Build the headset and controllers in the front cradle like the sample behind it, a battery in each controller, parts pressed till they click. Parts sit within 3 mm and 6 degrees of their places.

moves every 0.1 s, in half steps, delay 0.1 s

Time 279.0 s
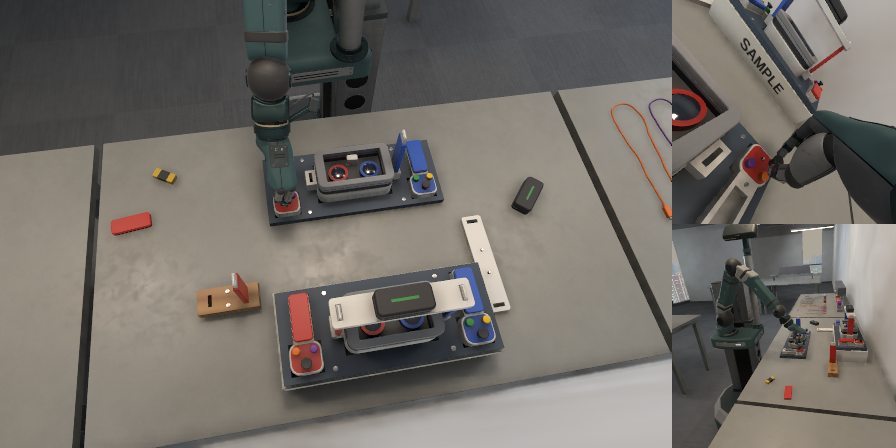C567 R480690345485599496522499402005t516533624i516562625m507545563e477576437

Rt499504499i500496499m500500502
R502500501m500500503
Rm500500503
R500506500t501504499m500500503
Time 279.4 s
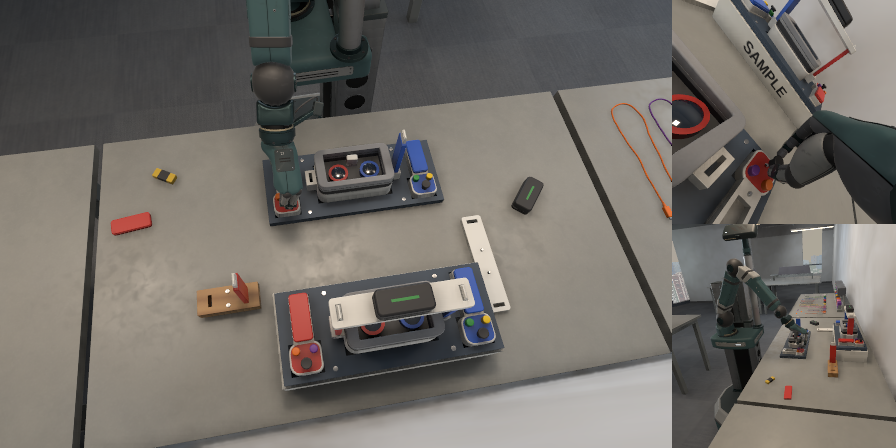C567 R481690344485599496522499402006t515533625i515562626m507544565e477576437

R498510499499498502500
R498510499
R500508500
R500506500
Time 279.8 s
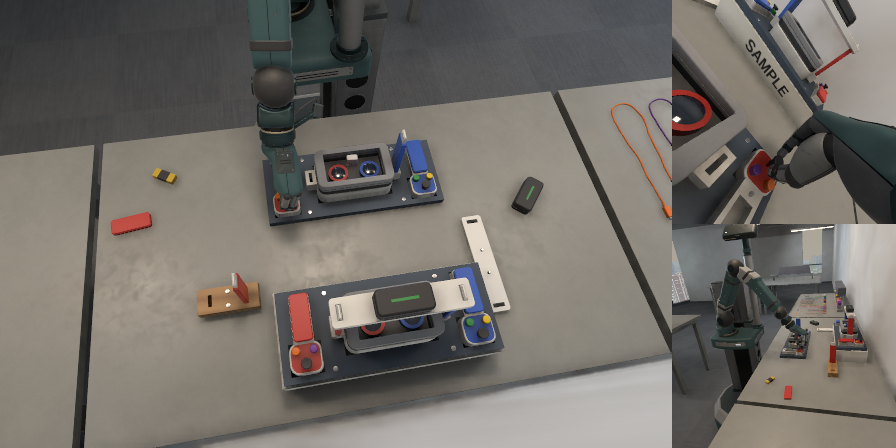C567 R481692344485599495523499403006t516533625i515562626m507544567e477577435

R500506500
R500506500
R500508500
hold
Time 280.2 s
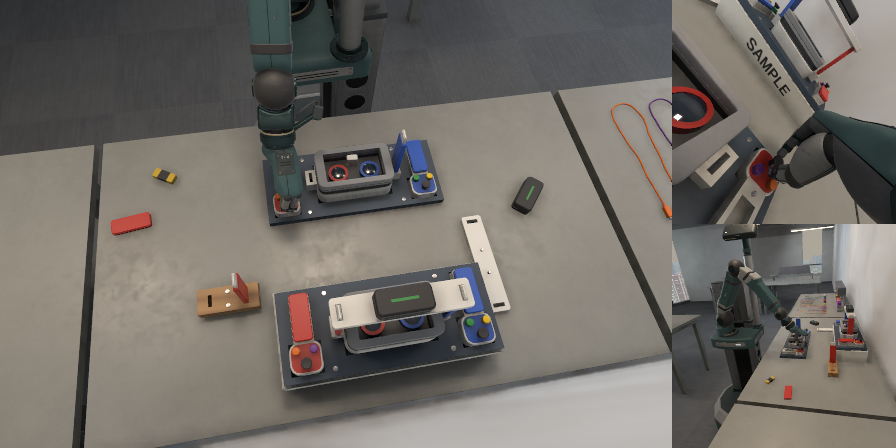C567 R481693344485599495523499403006t516532625i515562626m507544567e477577434

hold
hold
Rt500502499i501498499
R499498502t500499500i500499500
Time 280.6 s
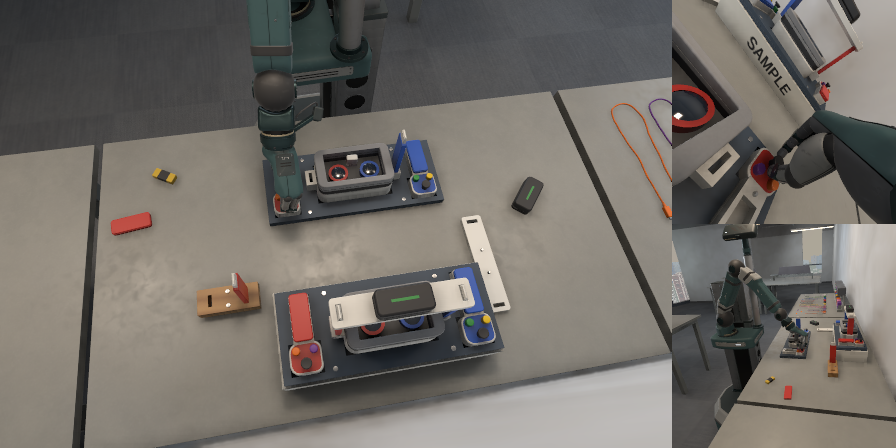C567 R481694344485599495523499403006t516532625i515562625m507544568e477577434

Rt500498500i500502500
R500496500t500496500i499504500
R499488502501502498500t500489500i500511500m500500502
R500478506503502499500t500487500i500513500
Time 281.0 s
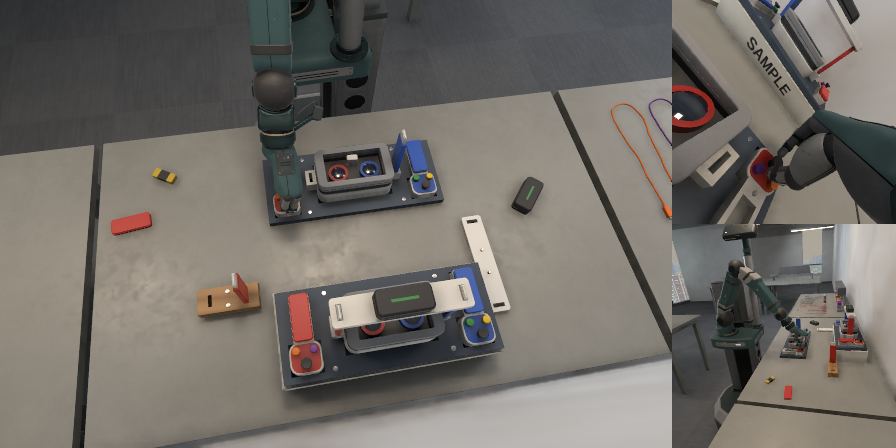C567 R481693344485599496522499403013t516527625i515567625m507544568e477577435

R497480514508506497500
R496486520511508494500m499499504
R495494522511510494500i500501500m499499505
R495496522511510494500
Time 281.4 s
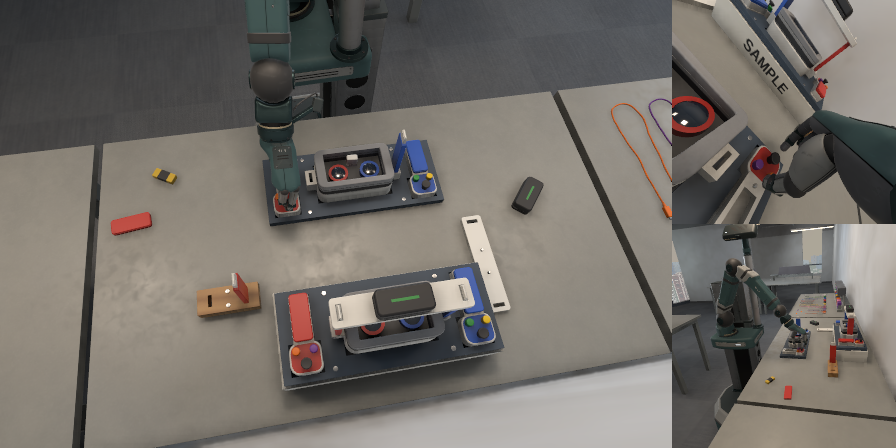C567 R480690348488599502517504402027t516517625i515577625m506543572e476575439

R495500517510508496500
R495502511507504499500
R498506504503502499500
R501512503
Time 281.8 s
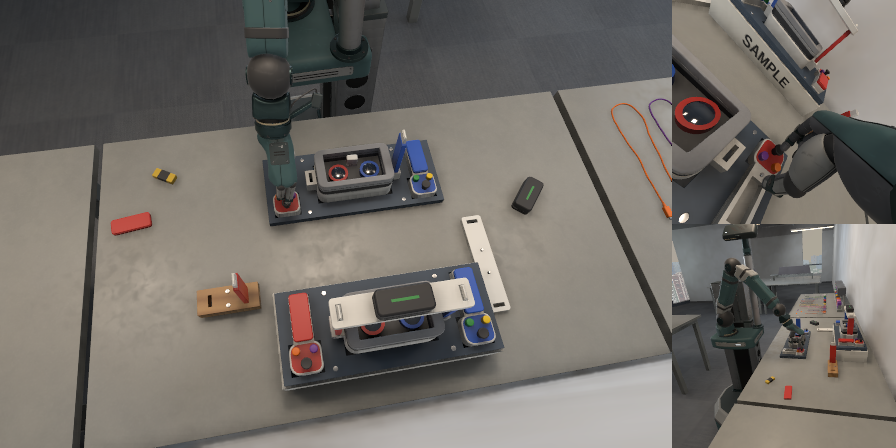C567 R480690351491599508513509401028t516517625i515577625m506543574e476575439

R500524504
R498538510
R499548513
R497548514
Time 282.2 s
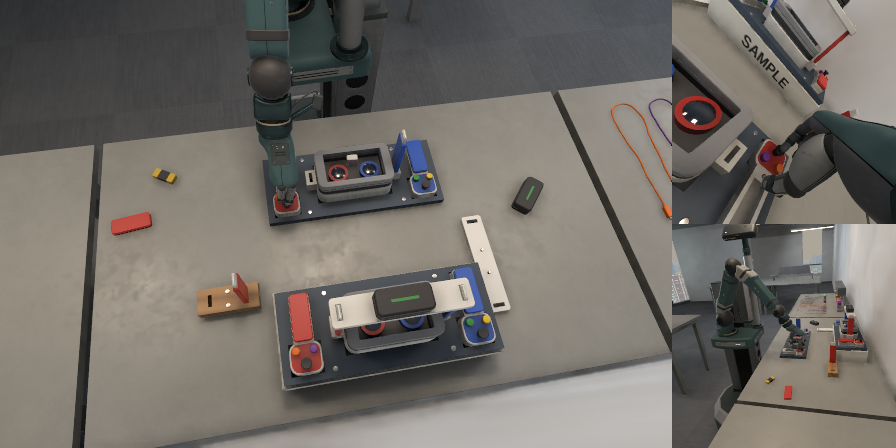C567 R480691351491600503513505401027t516517625i514575624m506543574e476575438

R496534509i501502502
R495518507
R495502502
R496492500i502503502
